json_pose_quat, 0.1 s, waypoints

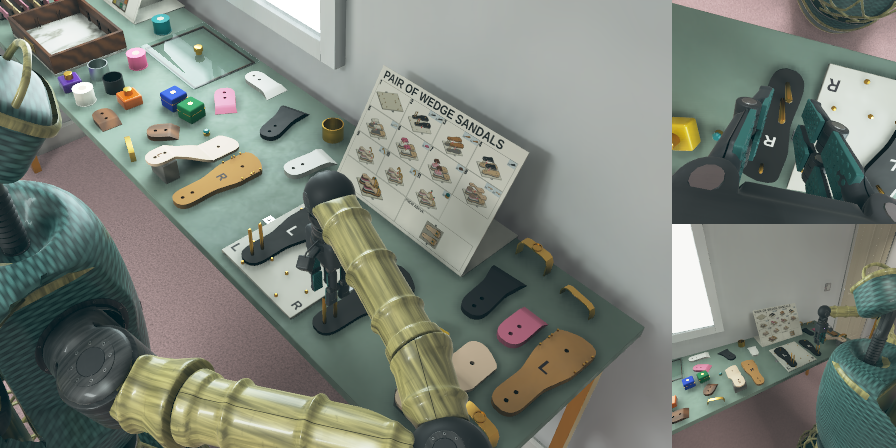R 499 -226 115, 0 0 -100, 6 100 0, 34. Base. Camera -60 -898 1138, 46 54 -70, 76 -65 0
{"arm": {"position": [0.499, -0.226, 0.115], "rotation": [0.002, 0.032, 0.999, -0.001], "gripper": 0.034}, "base": [0.000, 0.000, 0.000]}

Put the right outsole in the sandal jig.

{"arm": {"position": [0.499, -0.225, 0.100], "gripper": 0.027}, "base": [0.000, 0.000, -0.001]}
